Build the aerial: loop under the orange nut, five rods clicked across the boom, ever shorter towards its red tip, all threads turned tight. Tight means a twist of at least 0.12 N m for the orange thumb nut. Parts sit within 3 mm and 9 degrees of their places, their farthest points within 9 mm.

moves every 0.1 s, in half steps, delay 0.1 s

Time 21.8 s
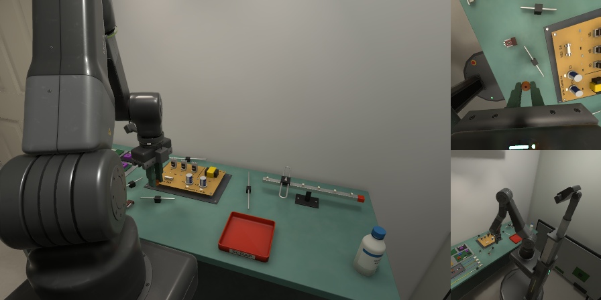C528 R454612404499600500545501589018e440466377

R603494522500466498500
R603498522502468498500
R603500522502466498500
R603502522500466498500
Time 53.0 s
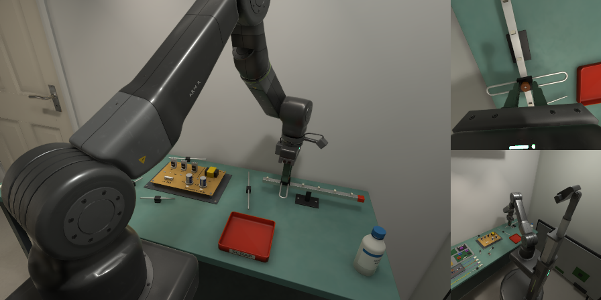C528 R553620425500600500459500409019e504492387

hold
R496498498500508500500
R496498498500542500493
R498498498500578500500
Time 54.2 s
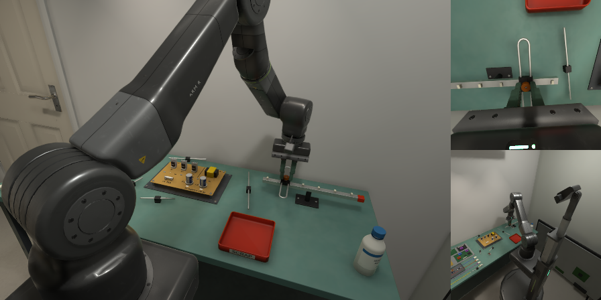C528 R553620425500600500405500530018e505492386

hold
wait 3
R498498498500502500513
hold
hold
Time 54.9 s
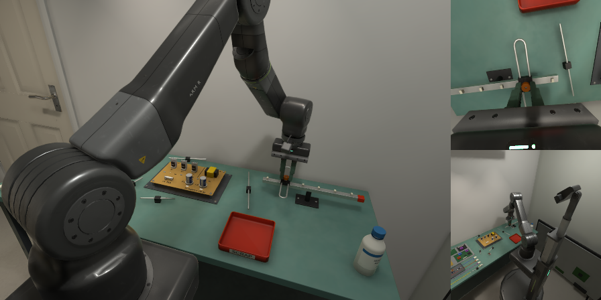C528 R553620425500600500406500534018e505492386

hold
R498498500
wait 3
R498498498500460500500
R498498498500420500500
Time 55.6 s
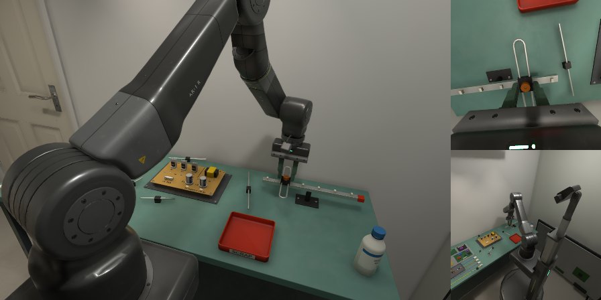C528 R553620425500600500406500535031e504492386

R498498498500408500500
R498498500500408500500
R498498500500408500500
R498500498500408500500
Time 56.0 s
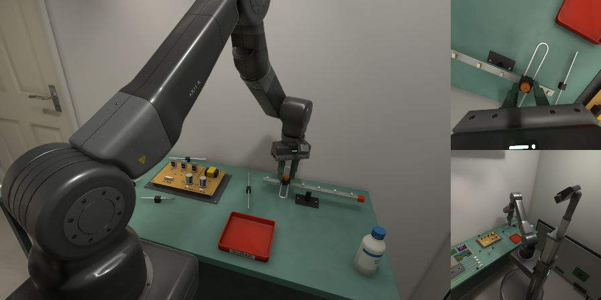C528 R553620425500600500404500471031e504492386

R500498498500408500500
R500498498500408500500
R498498500500408500500
R498498500500414500500
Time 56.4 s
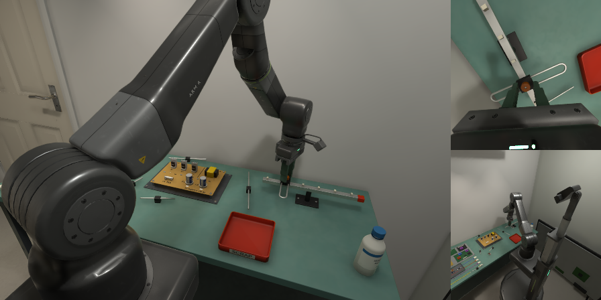C528 R553620425500600500446500416031e505492386

R498498498500446500500
hold
R498498498500498500500
hold
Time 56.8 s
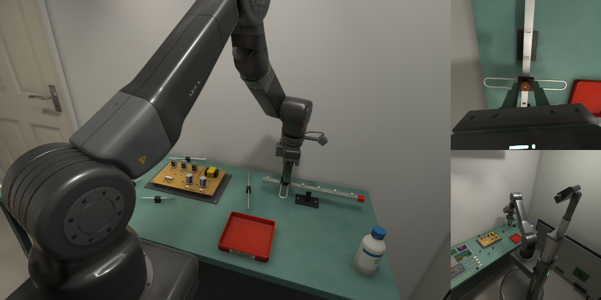C528 R553620425500600500485499401031e505492387

R498498500500500500483
hold
hold
hold
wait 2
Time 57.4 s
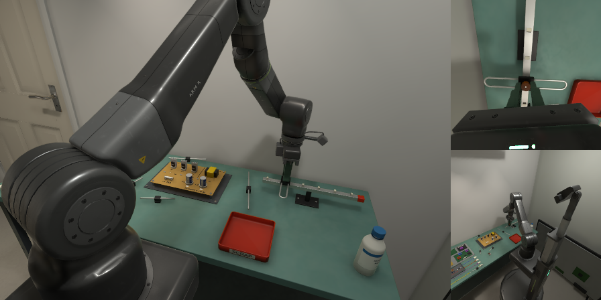C528 R553620425500600500485500401018e504492387

R500498498500508500500
R500498498500544500493
R498498498500584500504
R498498498500602498500
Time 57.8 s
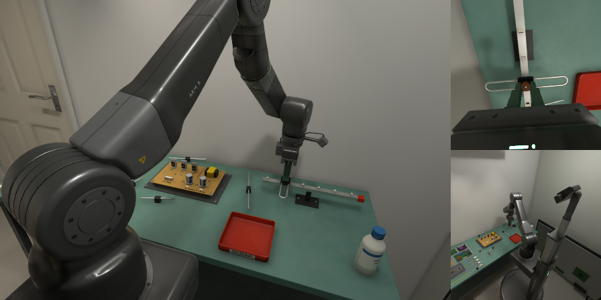C528 R553620425499600500463499407018e505492387

R498500498500608498500
R498500498500608500490
R498500496500600500500
R498498496500562500500
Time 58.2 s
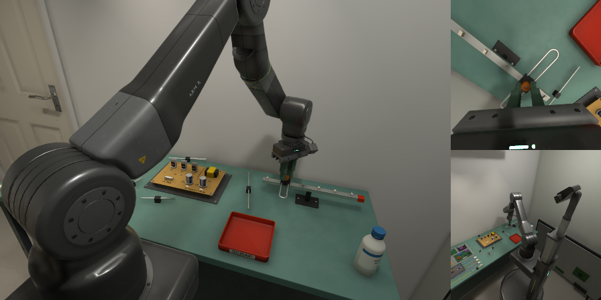C528 R553620425500600500408500460018e505492387

R498498496500524500504
hold
hold
hold
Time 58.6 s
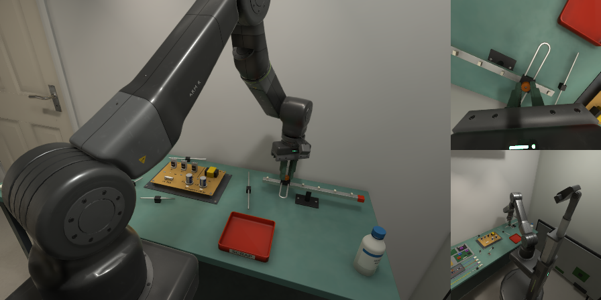C528 R553620425500600500403500477018e505492386

hold
hold
hold
R496498498500502500512
hold
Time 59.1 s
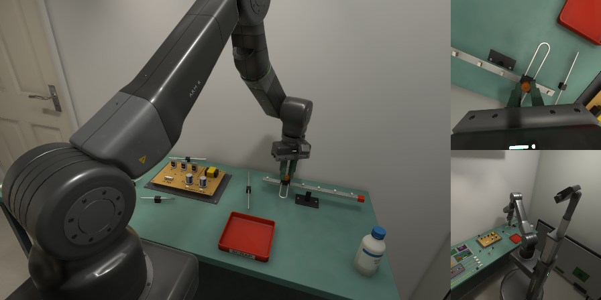C528 R553620425500600500403500478018e505492386

R498498500
hold
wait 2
R500498498500456500500
R500498498500410500500
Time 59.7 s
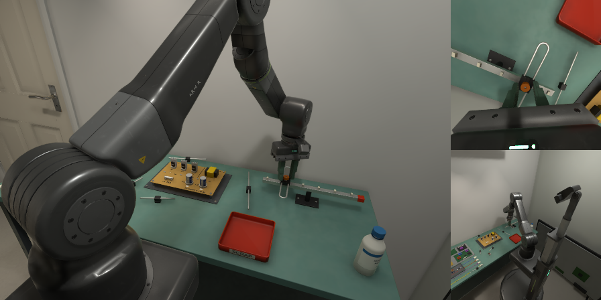C528 R553620425500600500402500479030e504492386

R498498498500396500500
R498498498500396500500
R498498500500396500500
R498498500500402500500
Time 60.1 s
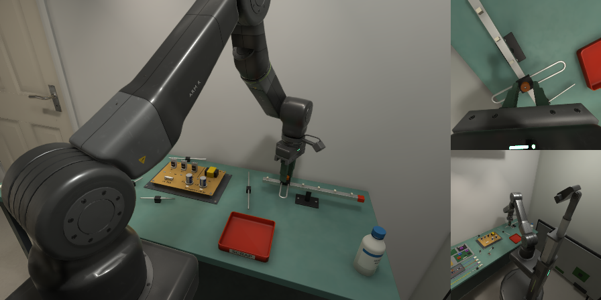C528 R553620425500600500442500419030e505492386

R498498498500438500500
hold
hold
hold
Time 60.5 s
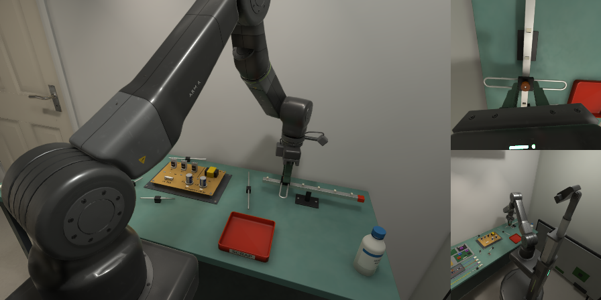C528 R553620425500600500485500401030e505492386

R498488500500498500500
R496478500500492500500
R490476501500480500500
R480478501500470500496
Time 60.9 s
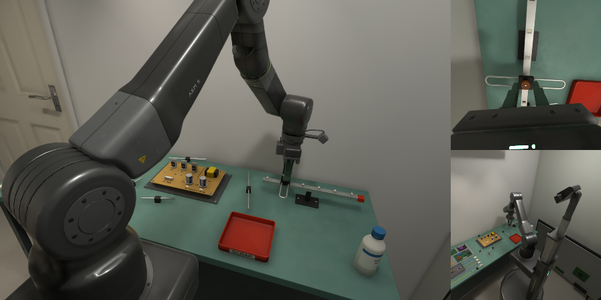C528 R553618425499600500488500401030e504491386

R474484504500466500500
R470488504500464500500
R468492504500464500500
R468494504500466500500
